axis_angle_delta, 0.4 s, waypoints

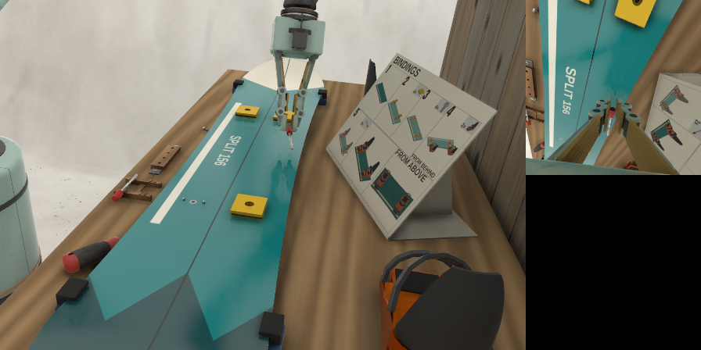R 348 -654 65, -36 -2 -93, 18 -98 -5, 12. Base. Camera -761 -725 483, 88 10 -46, 15 -99 7

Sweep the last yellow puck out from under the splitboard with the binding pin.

position: -1.9 -7.7 -1.1; rotation: -0.11 -0.52 -0.85 28.4; gripper: 0.0
base: 0.0 0.0 0.0
